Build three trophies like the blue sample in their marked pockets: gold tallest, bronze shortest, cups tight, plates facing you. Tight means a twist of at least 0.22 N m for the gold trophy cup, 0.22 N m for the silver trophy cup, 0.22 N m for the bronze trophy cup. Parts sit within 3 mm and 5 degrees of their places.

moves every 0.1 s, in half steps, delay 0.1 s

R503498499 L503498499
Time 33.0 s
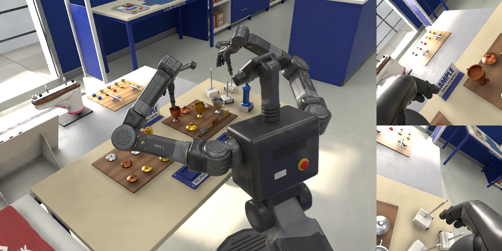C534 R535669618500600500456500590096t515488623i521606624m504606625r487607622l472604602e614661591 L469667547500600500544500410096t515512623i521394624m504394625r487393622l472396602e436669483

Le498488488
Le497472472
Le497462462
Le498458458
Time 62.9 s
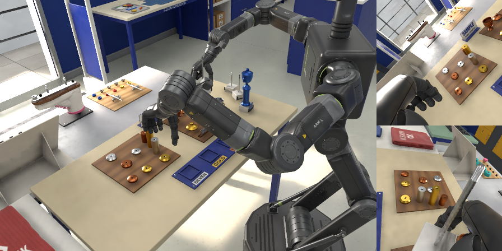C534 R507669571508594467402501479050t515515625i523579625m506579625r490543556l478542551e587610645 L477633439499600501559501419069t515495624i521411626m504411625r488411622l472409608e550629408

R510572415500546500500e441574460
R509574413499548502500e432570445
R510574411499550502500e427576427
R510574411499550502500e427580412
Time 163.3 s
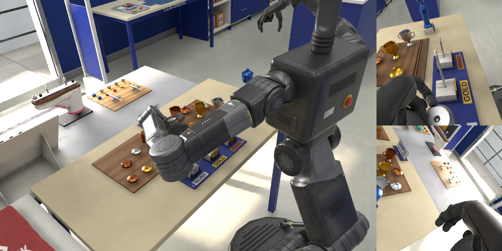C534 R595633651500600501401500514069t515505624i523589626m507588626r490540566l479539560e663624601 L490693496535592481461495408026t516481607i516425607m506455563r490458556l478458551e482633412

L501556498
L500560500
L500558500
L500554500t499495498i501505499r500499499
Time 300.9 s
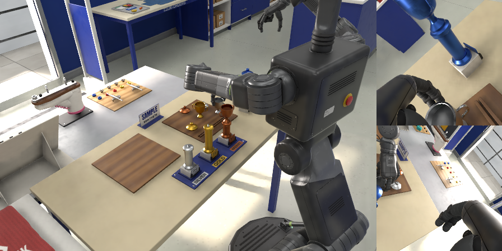C534 R595634652500600500401500514069t515505624i523589626m507588626r490540566l479539560e663624601 L527708607500600500428499430050t515486625i524421626m507421625r490460566l479461559e501631521

Lt501492499i499502499m500502499r500500499l500500499
Lt501483498i499505499m500505498r500500497l500500497
Lt502478496i499509498m499508497
Lt501481497m499509498r500500497
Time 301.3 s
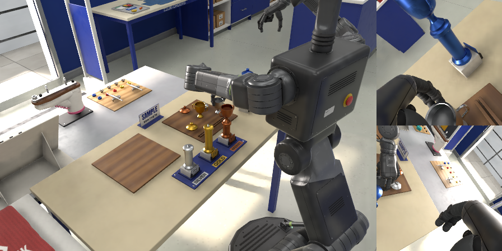C534 R595634652500600500401500514069t515505624i523589626m507588626r490540566l479539560e663624601 L527709607500600500428499430048t515486625i524422625m507423625r490460565l479460558e501631521

L502486496t501479496i499512498m500511497r500500497l501499498
L501462498l501499498
L497434497r500500497l501499498
L493410491r500500497l500500498
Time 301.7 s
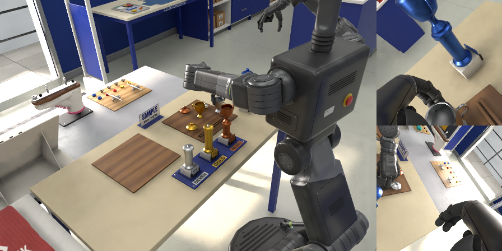C534 R595634652500600500401500514069t515505624i523589626m507588626r490540566l479539560e663624601 L527706607500600499428499430047t515484624i524423625m506423625r490460561l479460555e500629520

L482404475500496500500e461430479
L465408459500492500500r500499497l500500498e450420459
L446428438500486500500e440432442
L432450421501482498500e435444424
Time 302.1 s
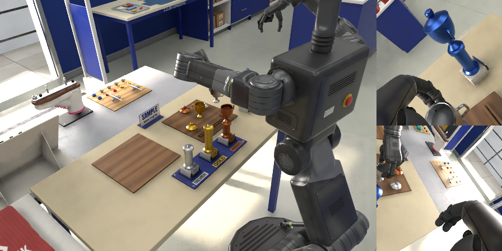C534 R595634652500600500401500514069t515505624i523589626m507588626r490540566l479539560e663624601 L523688603499600500430499428047t515484624i524423625m507423625r490460558l479460553e492615515

L422474408499478497500r500499499l500499499e436454410
L421482405498478499500e445462409
L421484405498480499500e452468403
L420486407500480500500r499499499e458478404
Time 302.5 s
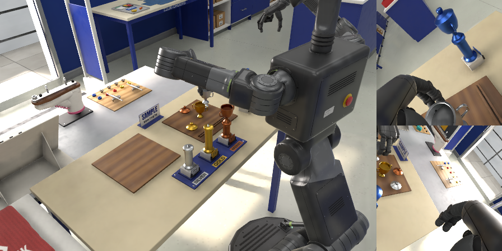C534 R595634651500600500401500514069t515505624i523589626m507588626r490540566l479539560e663624601 L508681586500600500441500419047t515484624i524423625m507423625r490458557l478459551e478604496

L420486407500480500500e466482403
L422488408500480500500e474484404
L429488417498482499500
L443490434498486499500e486504426
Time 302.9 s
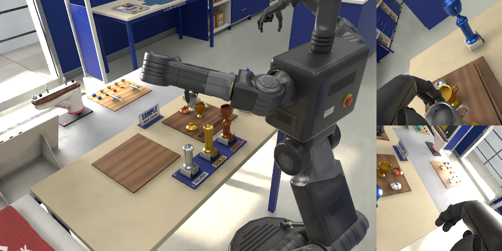C534 R595634651500600500401500514069t515505624i523589626m507588626r490540566l479539560e663624601 L491679567500600500454500411047t515484624i524423625m507423625r490458556l478458551e471599475

L465492459498492499500e490516452
L484496482
L498498495499500502500
hold
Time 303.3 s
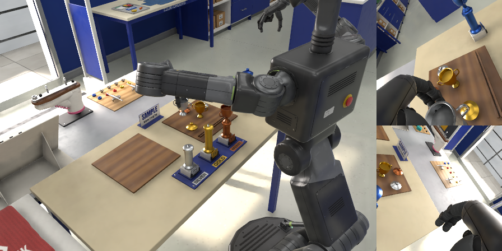C534 R595634651500600500401500514069t515505624i523589626m507588626r490540566l479539560e663624601 L483677558501600500460500408047t515484624i524423625m507423625r489458556l478458551e468601464

hold
hold
B500500503
B499500511
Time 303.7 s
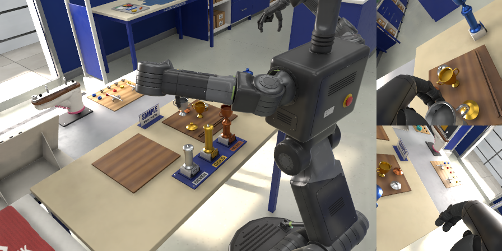C534 R595634652500600500401500514069t515505624i523589626m507588626r490540566l479539560e663624601 L483677558500600499460499408047t515484624i524423625m507423625r489458556l478458551e468601464

B498501522
B496501535
B495501546
B494501557
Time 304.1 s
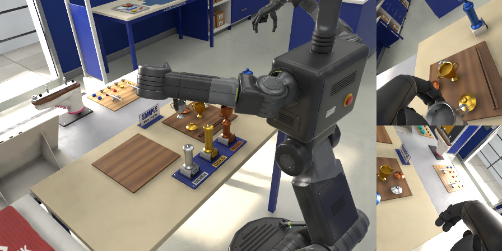C534 R586634651500600500400500508069t515505624i523589626m507588626r490540566l479539560e657624604 L480677551500600499465499406047t515484624i524423625m507423625r489458556l478458551e470601456

B494501565
B493501572
B492501576
B492502581
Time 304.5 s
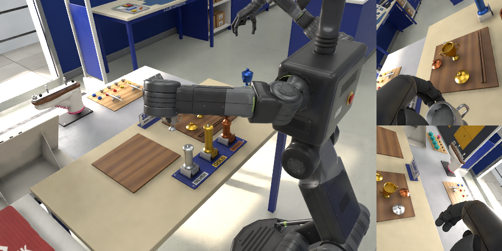C534 R558634644500600500401500490069t515505624i523589626m507588626r490540566l479539560e636624611 L471677527500600499483499401047t515484624i524423625m507423625r489458556l478458551e479601432

B492502583
B492502582
B492501578
B493501574
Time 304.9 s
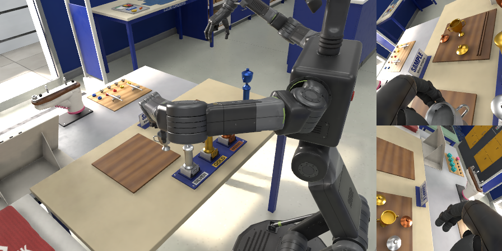C534 R524634628500600500406500467069t515505624i523589626m507588626r490540566l479539560e608624614 L467677493500600499506499400047t515484624i524423625m507423625r489458556l478458551e497601404

B493501568
B494501560
B495501550
B496501540
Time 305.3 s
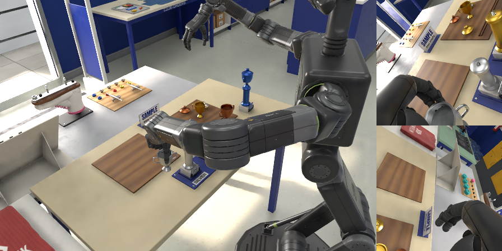C534 R499634609500600500414500449069t515505624i523589626m507588626r490540566l479539560e584624612 L470677466500600499526499403047t515484624i524423625m507423625r489458556l478458551e517601384

B497501529
B499500516
hold
hold
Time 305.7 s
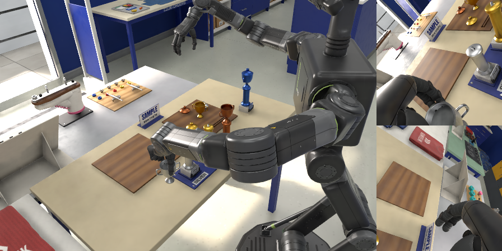C534 R489633598500600500419500441069t515505624i523589626m507588626r490540566l479539560e573624609 L473677453500600500535500406047t515484624i524423625m507423625r489458556l478458551e527601376

hold
hold
hold
hold
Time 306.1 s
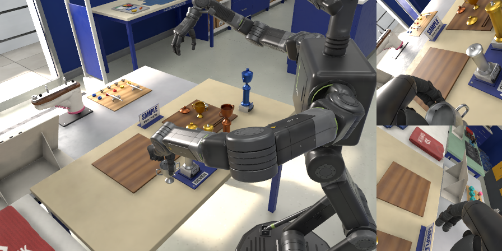C534 R489634599500600500419500441069t515505624i523589626m507588626r490540566l479539560e573624609 L473677454500600499535499406047t515484624i524423625m507423625r489458556l478458551e527601376

hold
hold
L508494521500486500500e496486509
L519488543500474500500e490470524
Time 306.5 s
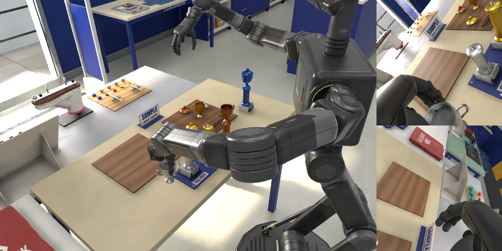C534 R489634599500600500419500441069t515505624i523589626m507588626r490540566l479539560e573624609 L473677454500600499536499407047t515485624i524423625m507423625r489458556l478458551e527601376

L523484558499468502500e485448541
L524482560499466502500e483434556
L524482560500464500500e482446558
L527484564501460498500e481474549
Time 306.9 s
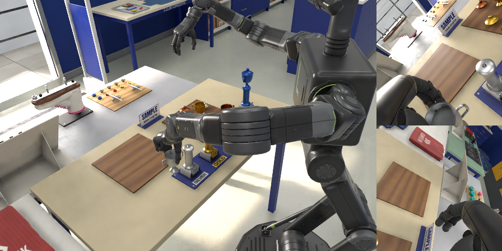C534 R489634599500600500419500441069t515505624i523589626m507588626r490540566l479539560e573624609 L478675466500600499556499417047t515485624i524423625m507423625r489458556l478458551e525591383

L530484572500456500500e475506544
L530480578502452501500e467524551
L532476588501444503500e461520575
L535474596501440503500e461502605
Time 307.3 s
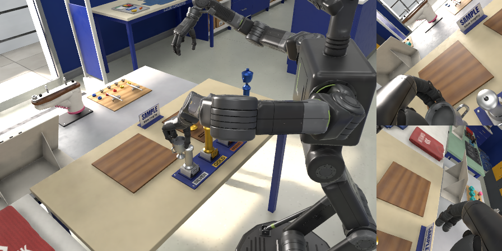C534 R489634599500600500419500441069t515505624i523589626m507588626r490540566l479539560e573624609 L483671481501600499579499439047t515485624i524423625m507423625r489458556l478458551e520590393

L532488583502450501500e471496609
L523504558502464501500
L513510525500482500500
L505502504500494500500
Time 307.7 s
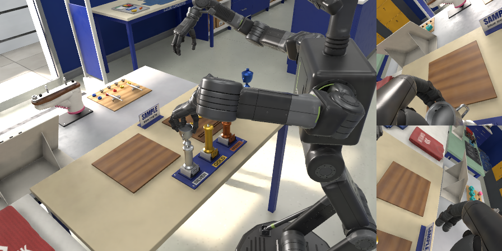C534 R489634599500600500419500441069t515505624i523589626m507588626r490540566l479539560e573624609 L489671497500600499594500466047t515485624i524423625m507423625r489458556l478458551e514591413

hold
hold
hold
L503502497502500501500
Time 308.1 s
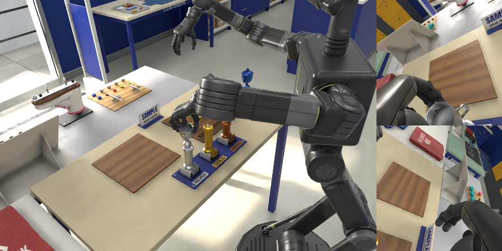C534 R489634598500600500419500441069t515505624i523589626m507588626r490540566l479539560e573624609 L489671496500600499595500467047t515485624i524423625m507423625r489458556l478458551e513591415

L505504493
L504508491
L502508494
L502510496
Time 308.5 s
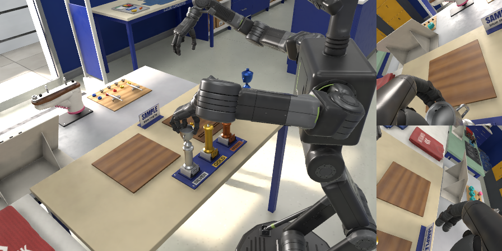C534 R489634599500600500419500441069t515505624i523589626m507588626r490540566l479539560e573624609 L489672496500600500595500467047t515485624i524423625m507423625r489458556l478458551e513592414

L501510498
L503510499
L503508497
L502498496
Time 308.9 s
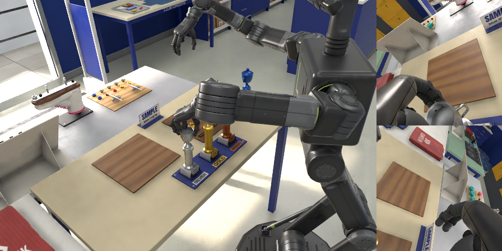C534 R489634599500600500419500441069t515505624i523589626m507588626r490540566l479539560e573624609 L489674496500600500594500467047t515485624i524423625m507423625r489458556l478458551e513594414

hold
hold
L502498496
hold
hold
